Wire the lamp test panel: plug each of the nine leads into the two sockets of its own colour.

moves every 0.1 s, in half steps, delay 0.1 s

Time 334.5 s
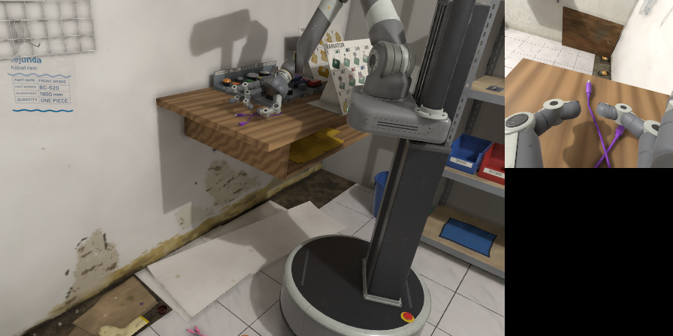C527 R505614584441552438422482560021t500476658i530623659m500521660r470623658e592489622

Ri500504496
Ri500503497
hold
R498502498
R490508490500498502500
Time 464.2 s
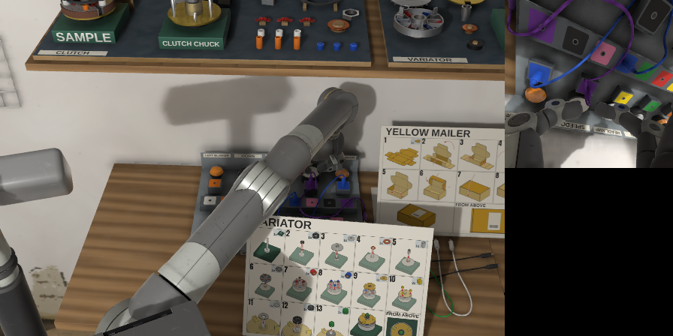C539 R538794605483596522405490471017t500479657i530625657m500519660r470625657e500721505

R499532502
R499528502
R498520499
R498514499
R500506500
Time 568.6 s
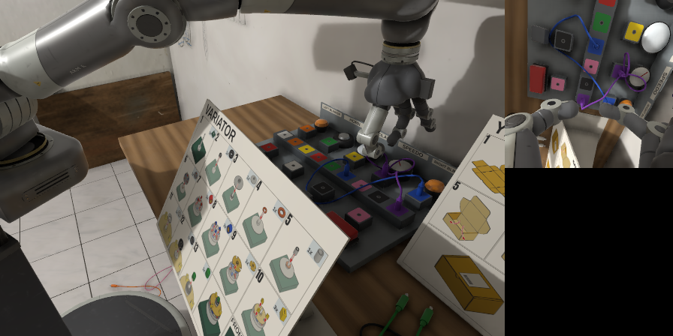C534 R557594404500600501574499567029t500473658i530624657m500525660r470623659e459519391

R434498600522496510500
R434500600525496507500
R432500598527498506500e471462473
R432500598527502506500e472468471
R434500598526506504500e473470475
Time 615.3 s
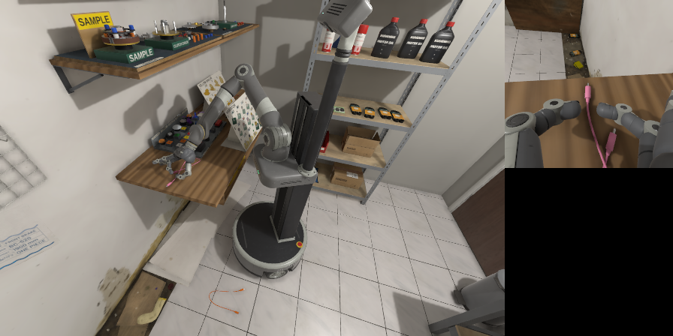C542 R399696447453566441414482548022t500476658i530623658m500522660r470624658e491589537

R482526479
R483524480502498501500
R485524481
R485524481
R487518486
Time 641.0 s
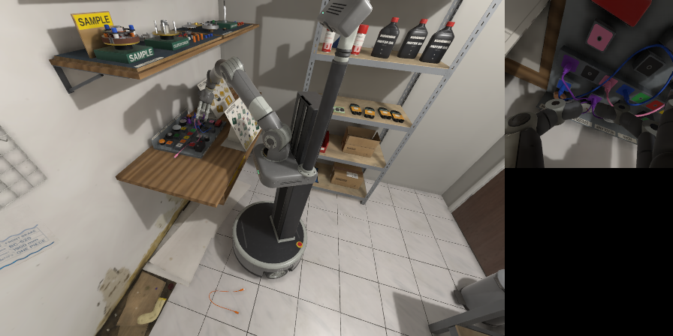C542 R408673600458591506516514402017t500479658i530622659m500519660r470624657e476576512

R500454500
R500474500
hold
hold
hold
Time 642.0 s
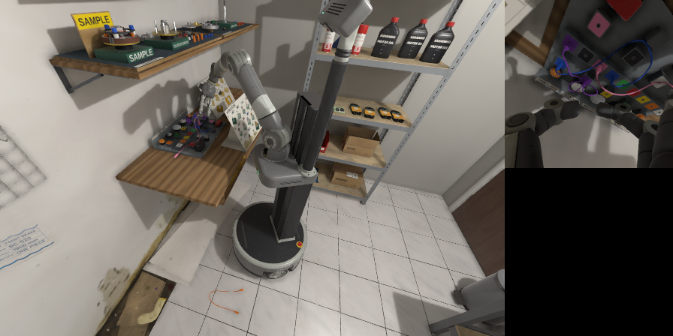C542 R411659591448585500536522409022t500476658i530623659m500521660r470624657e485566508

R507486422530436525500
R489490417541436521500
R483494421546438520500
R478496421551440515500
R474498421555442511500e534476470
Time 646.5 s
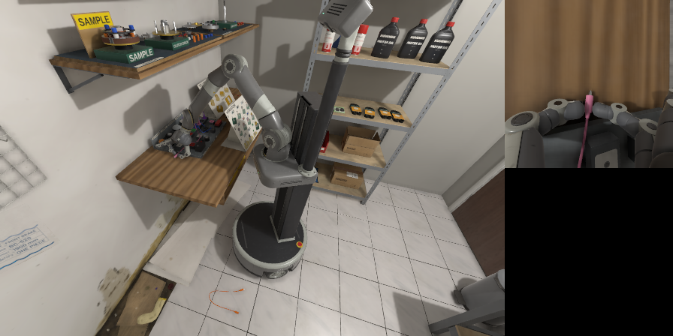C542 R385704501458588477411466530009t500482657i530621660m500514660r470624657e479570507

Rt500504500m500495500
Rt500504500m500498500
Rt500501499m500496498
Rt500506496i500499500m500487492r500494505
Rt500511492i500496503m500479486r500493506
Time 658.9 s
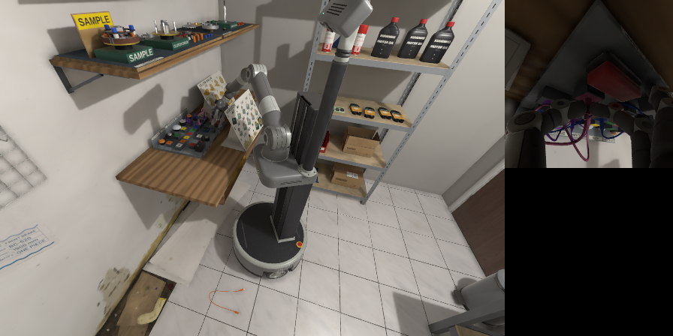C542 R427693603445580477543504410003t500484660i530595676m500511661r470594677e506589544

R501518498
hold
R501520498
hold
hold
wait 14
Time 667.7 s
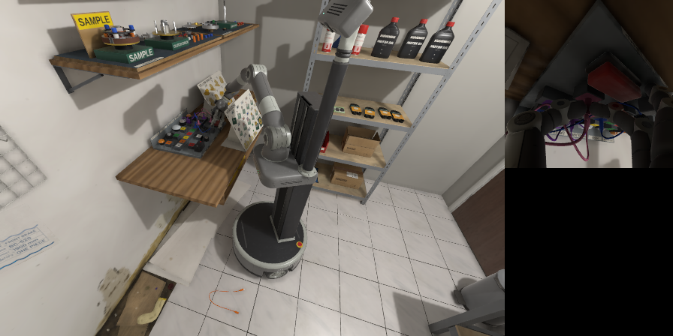C542 R426693603444580477543504410003t500484660i530595676m500511661r470594677e506589544

hold
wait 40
R504510500t500517489m500474483
R504502500t500503499m500495498e506500501
R504500502t500499500m500501500
R504500502t500497500m500503500
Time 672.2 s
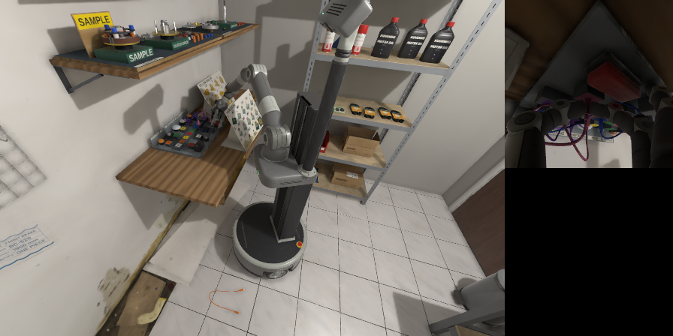C542 R426693603445580477543504410003t500484660i530595676m500511662r470594677e506589544

R507494504t500496500m500504500
R512488504t500493499i500507497m500508499r500507497
R515478506505500498500t500495498i500516491m500507499r500517491
R514470507511500492500t500497498i500517491r500521487
R505460507523500487500t500500499i500516490r500520487
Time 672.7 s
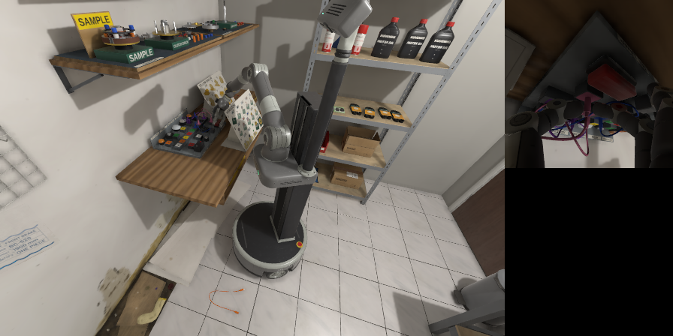C542 R430690605446582479543505410016t500478659i530604671m500518661r470605672e507585542

R496456507533500481500i500514490r500513490
R491454504539500477500i500512491r500510492
R487452502539500477500i500509493
R488450501536500478500
R489448499533500479500r500502498
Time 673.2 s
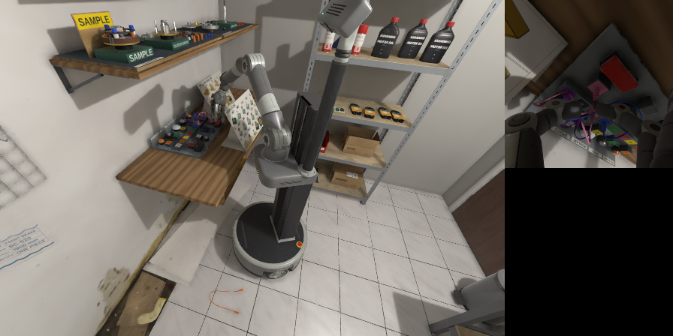C542 R428677607461592507546526415017t500479658i530624658m500519661r470623658e499569523

R489444499526500484500e458466429
R492440498516500490500e467476442
R496460500507500495500
R500488500504500497500
hold
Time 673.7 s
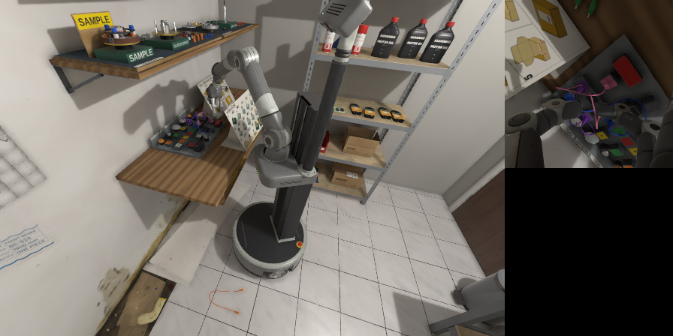C542 R427664607470593522549535420017t500479658i530625657m500520661r470625657e493563511

hold
hold
hold
hold
R501502498
hold
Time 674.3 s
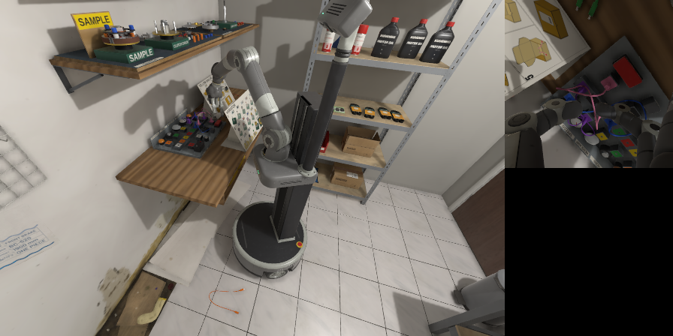C542 R427665607470593523549535421017t500479658i530625657m500520661r470625657e493563511

R500500500
hold
hold
R499478493497506505500t500494500m500506500
R498456486494516512500
R499446472488532528500
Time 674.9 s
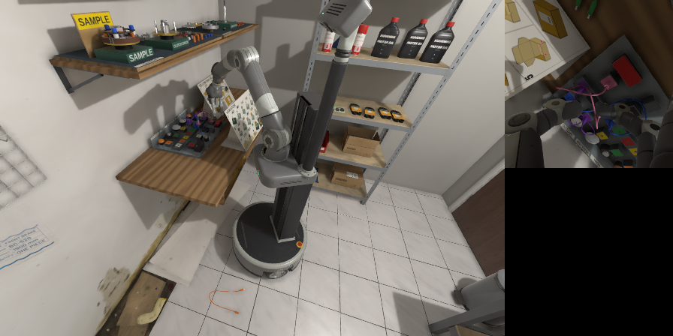C542 R427663606469592523547535419019t500478658i530624657m500520661r470625657e494562511

R494450463480548542500
R494456463473554547500
R495462466470554548500t500499500
R498468470470556545500
R498470470468554544500
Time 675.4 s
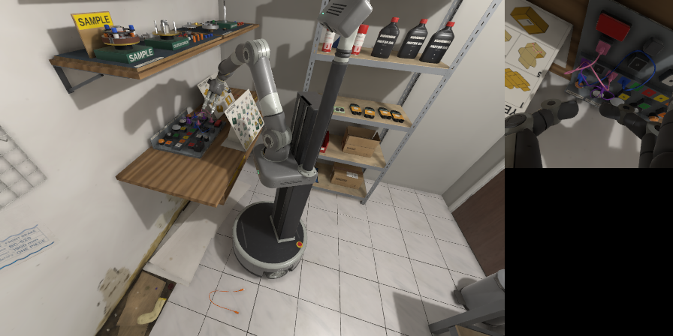C542 R425649596445580524489522403029t500473658i530624657m500525661r470625657e507551500

R497472471466552543500
R496474473462552543500
R496474473460552542500
R494472472461550540500
R494472472459550539500
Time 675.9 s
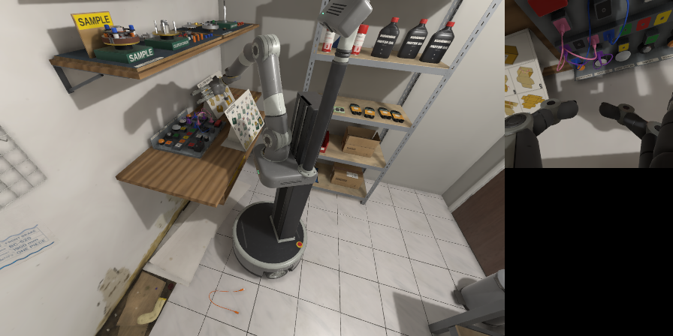C542 R424641589430564532442474423029t500472658i530624657m500525661r470625657e516546492

R494472472456550540500
R494472472457548539500
R493470469455548538500
R492468469454548537500
R493468467454548537500
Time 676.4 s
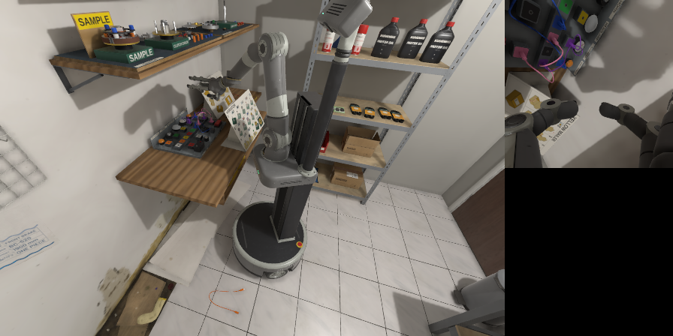C542 R422633581426552542435427478029t500472658i530624657m500525661r470625657e522543482

R492464464454548537500
R492460464453546534500
R491462461460538529500
R492462464468532522500
R493472474478522516500
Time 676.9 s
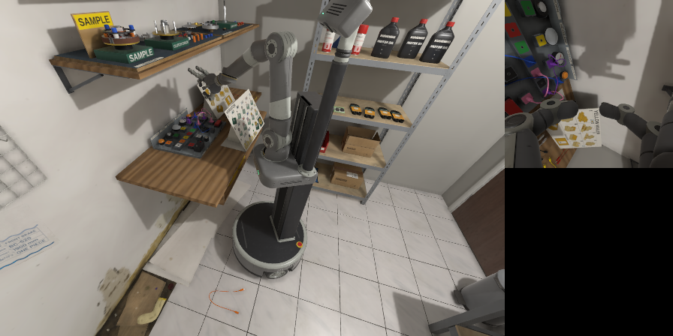C542 R420622571430550551464414536029t500472658i530624657m500525661r470625657e529541471

R497486489
R498498499497502501500
hold
hold
hold
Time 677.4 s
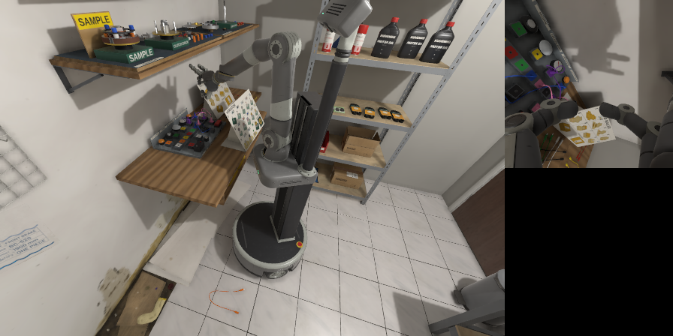C542 R419620569432550553472415545029t500472658i530624657m500525661r470625657e530541470

B500500502
B500500508
B500500518
B500500527
B500500535
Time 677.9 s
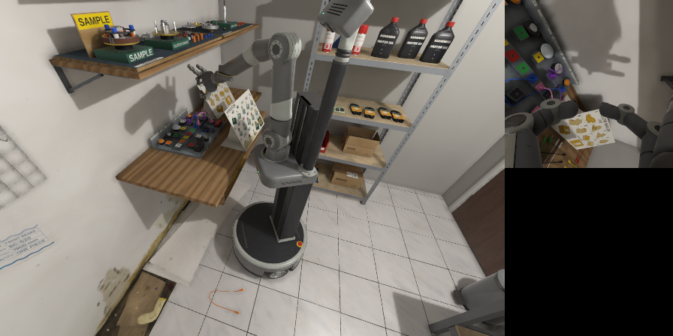C542 R417620565430550551470415543029t500472658i530624657m500525661r470625657e530541470

B500500543
R499500497 B500500551
R499500497500498500500 B500500558
B500500563
B500500568
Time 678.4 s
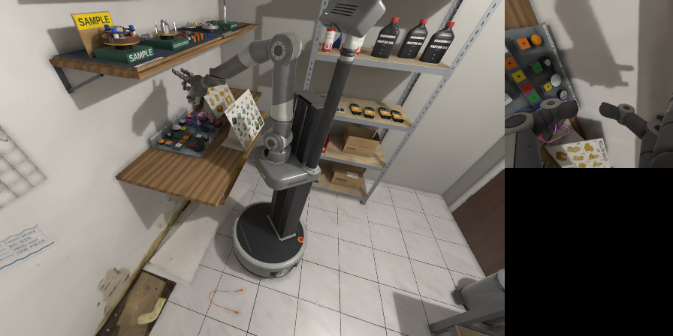C542 R402620540422550537463415537029t500472658i530624657m500525661r470625657e530541466

B500500573
B500500577
R499498497 B500500578
B500500579
R500500500 B500500579
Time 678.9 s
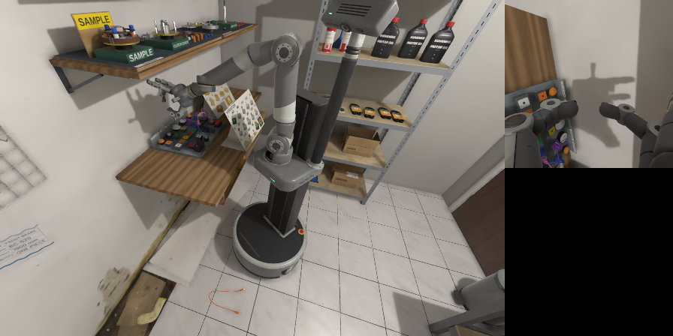C542 R388620495415550514454415525029t500472658i530624657m500525661r470625657e532541461

B500500579
B500500577
B500500574
B500500570
B500500565
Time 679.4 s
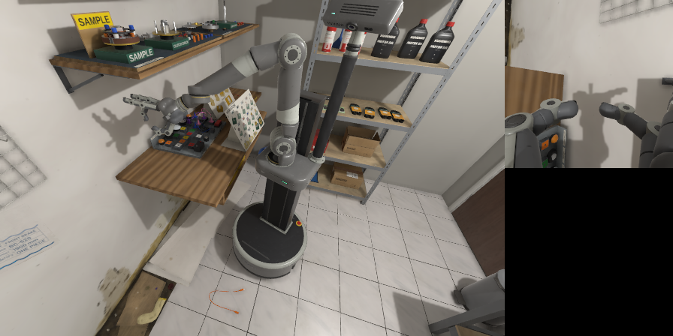C542 R387620446414550488448415510029t500472658i530624657m500525661r470625657e535541456

B500500559
B500500552
R499500502 B500500545
B500500538
R499500502 B500500530
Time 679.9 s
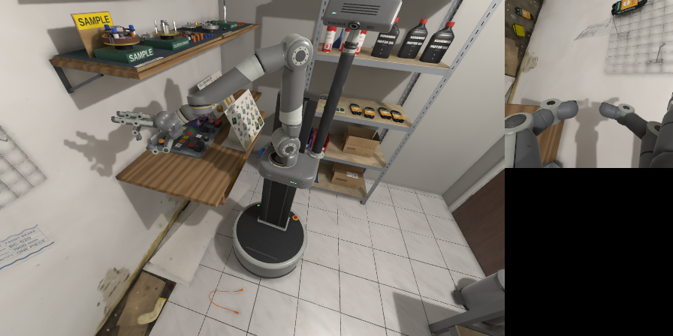C542 R397620408420550468447415498029t500472658i530624657m500525661r470625657e538541452

B500500521
R501500503 B500500511
R500500504 B499500503
B493500500
B484500500
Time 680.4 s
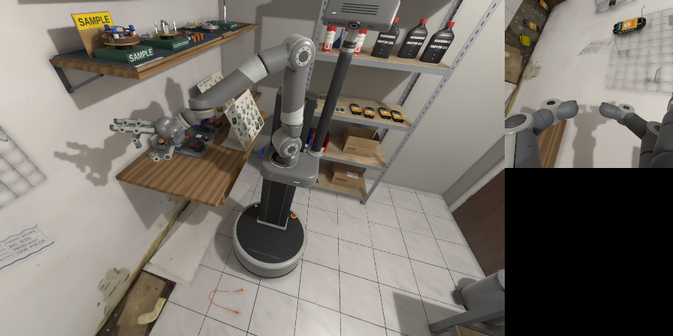C542 R400620401421550464448415495029t500472658i530624657m500525661r470625657e539541453

R501498503 B474500500
B465500499
B458500499
B451500499
B444500499
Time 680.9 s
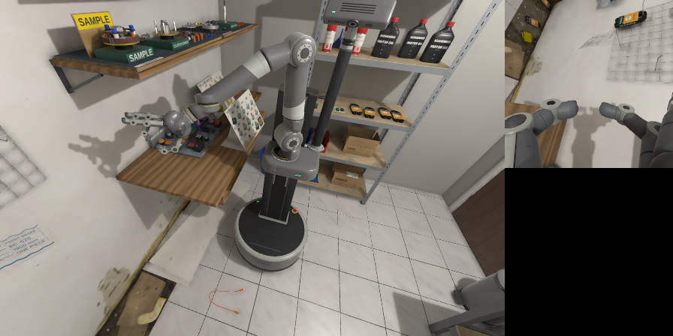C542 R404620416422550464448415495029t500472658i530624657m500525661r470625657e543541467

B439500500
B436500500
B434500500
B433500500
B434500500
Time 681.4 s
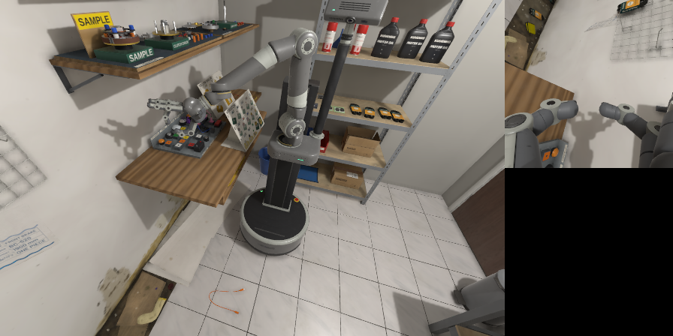C542 R413620449421550464448415495029t500472658i530624657m500525661r470625657e552541500

B435500499
B438500499
R500500500500502500500 B444500500
B449500500
B456500500
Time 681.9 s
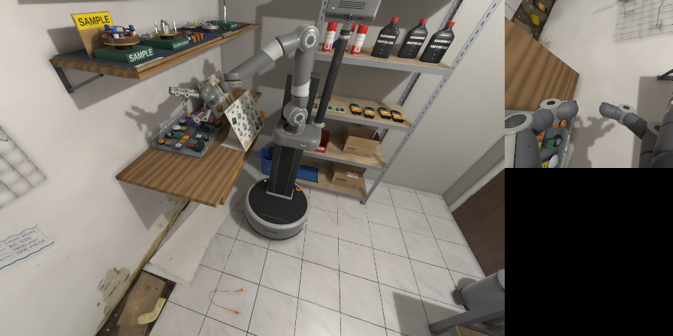C542 R423619483421550464448415496029t500472658i530624657m500525661r470625657e562541534

B464500500
B472500500
B481500500
B491500500
B498500498
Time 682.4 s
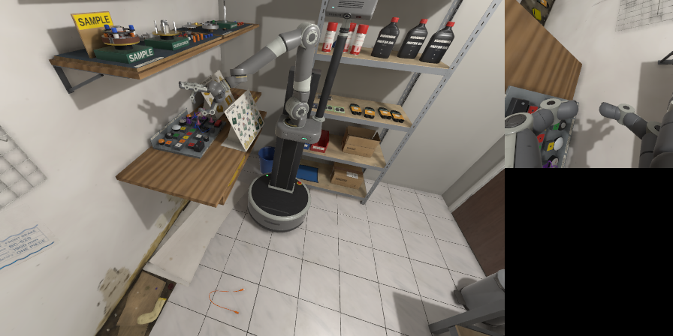C542 R428619501421550465448415496029t500472658i530624657m500525661r470625657e567541552

B500500492
B500500484
B500500476
R499500502 B500500469
B500500462
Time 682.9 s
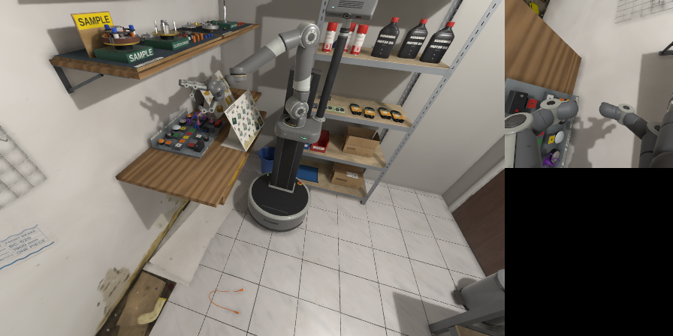C542 R425619508420550468447415498029t500472658i530624657m500525661r470625657e566541553

B500500455
B500500449
R499500502 B500500444
B500500438
B500500433
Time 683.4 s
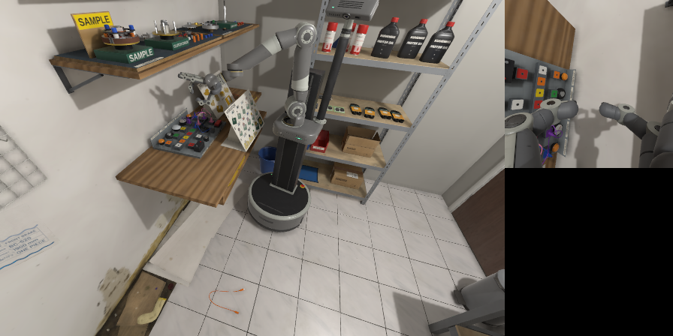C542 R416620541415550485448415509029t500472658i530624657m500525661r470625657e563541556

B500500429
B500500426
R502500501 B500500423
B500500420
B500500419
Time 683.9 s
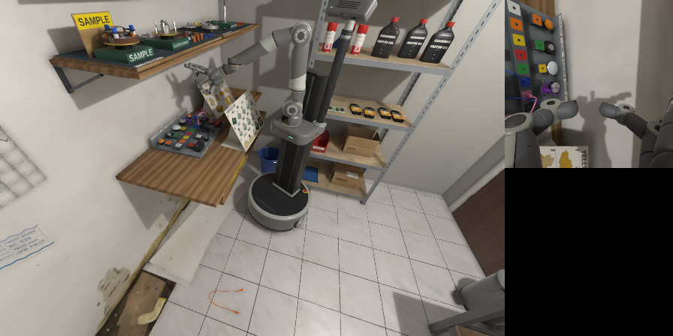C542 R415620588414550510453415523029t500472658i530624657m500525661r470625657e560541561

B500500419
B500500419
B500500420
B500500421
B500500423
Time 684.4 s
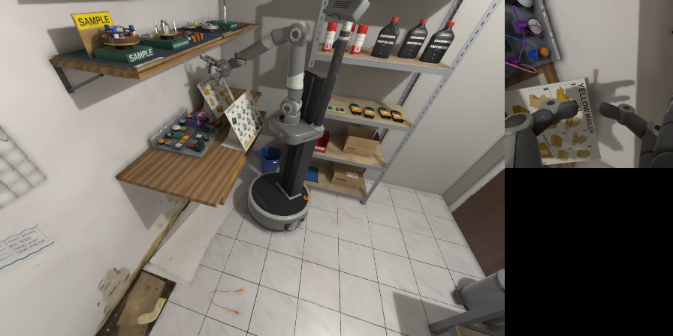C542 R429620637421550536462415537029t500472658i530624657m500525661r470625657e558541567

B500500426
B500500430
R500498500 B500500435
B500500440
B500500446
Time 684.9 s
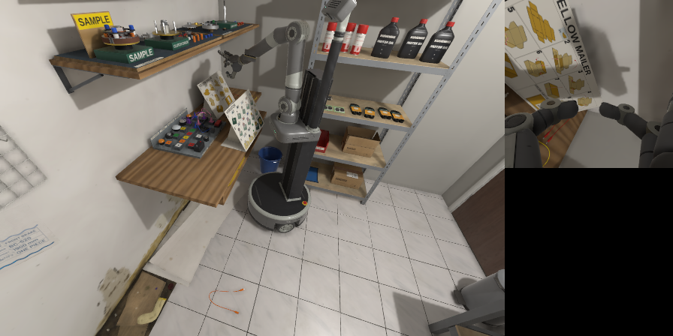C542 R453620675434550556474415546029t500472658i530624657m500525661r470625657e558541572

B500500452
R498500499 B500500458
B500500465
B500500472
R499498497 B500500479
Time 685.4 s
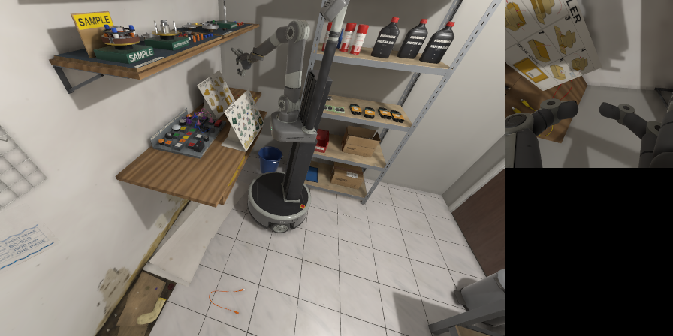C542 R471620693444550565481415549029t500472658i530624657m500525661r470625657e559541574

B500500487
B500500494
R498500499
hold
hold
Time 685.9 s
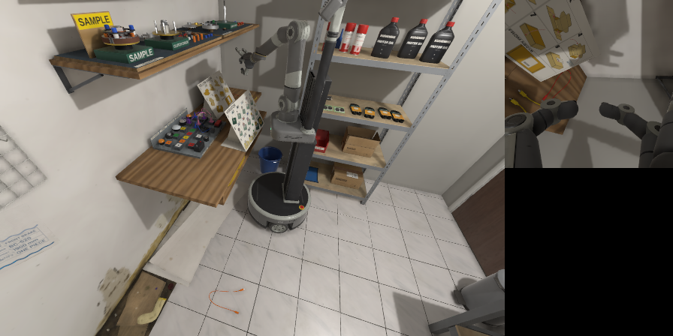C542 R476620698447550568483415550029t500472658i530624657m500525661r470625657e559541575

R525500513505504491500
R547500527509508482500
R539500520507506486500
R520502508504504493500
R512502504501504494500
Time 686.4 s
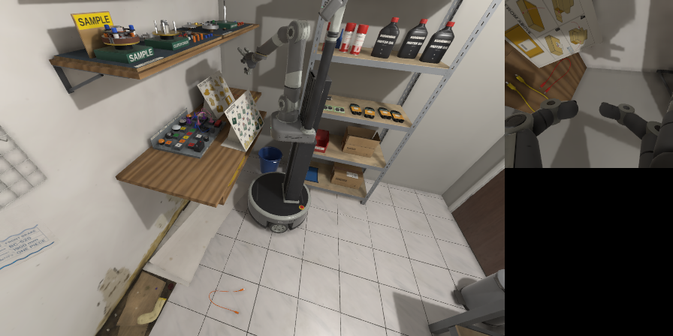C542 R483620702454551572478414547029t500472658i530624657m500525661r470625657e559541575

R510502503501502494500
R511500506503502495500
R512502504500502496500e507500504
R512504504500502496500e509500505
R512504502501502494500
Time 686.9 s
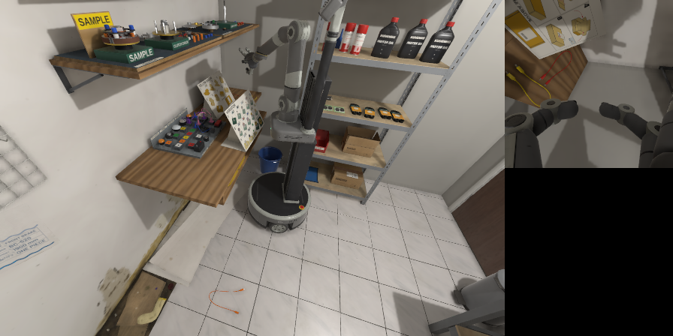C542 R486620703458553574475415546029t500472658i530624657m500525661r470625657e560541575

R515504506501502494500
R513502505500502496500
R513502505500502496500
R510502503500500496500
R512502504499502493500
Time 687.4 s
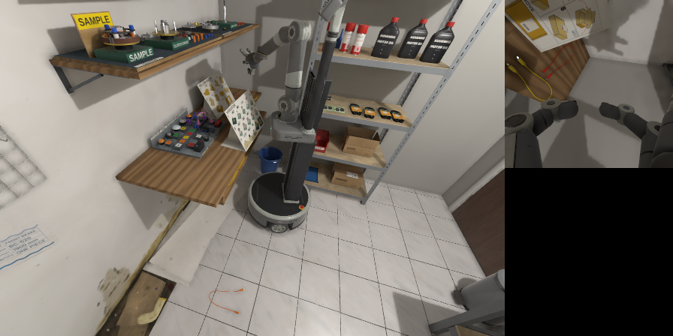C542 R490621704461554575471416546029t500472658i530624657m500525661r470625657e561541575

R521506507499502488500
R533510506499502484500
R542512506497500480500
R544516503493498478500
R544520498492496473500
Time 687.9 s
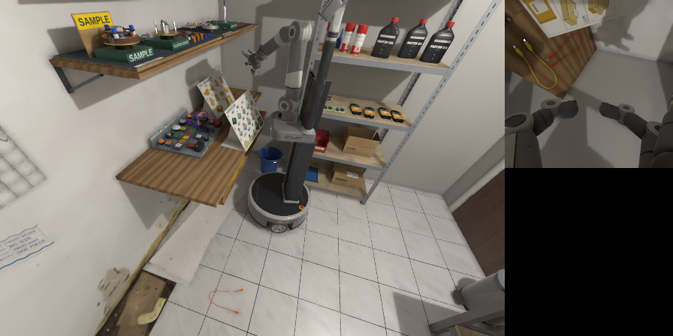C542 R498624706470560575460421547029t500472658i530624657m500525661r470625657e562541575

R546520495491492470500
R543520491491486470500
R540520489489482469500
R532518494489478469500
R525518500488474471500
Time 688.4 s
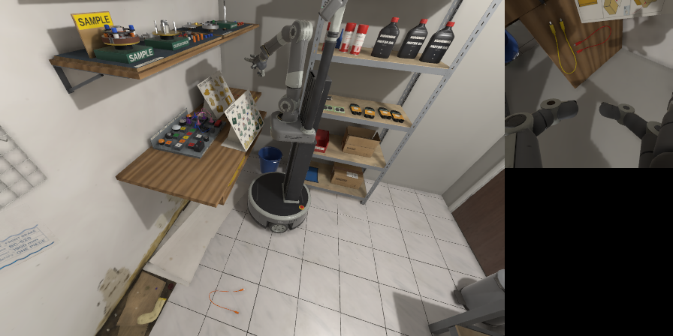C542 R510629704479571567438438547029t500472658i530624657m500525661r470625657e563541576

R518520509488474476500
R511520522489474478500
R505526534488472480500
R501530546487472482500e440514559
R496538559489468483500
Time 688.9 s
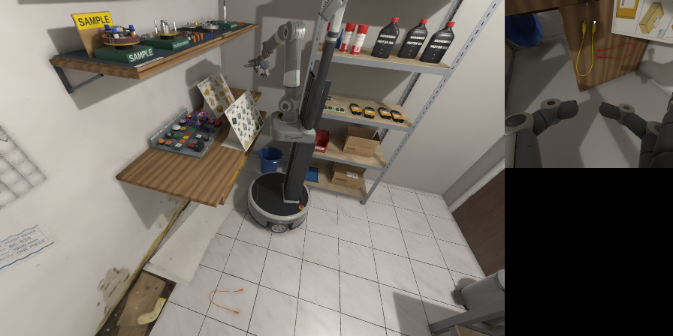C542 R514636709482583552414461532029t500472658i530624657m500525661r470625657e550543586

R495546570490466485500
R491556577489466487500
R494562580490466488500
R496568581494466490500
R499572579496468491500
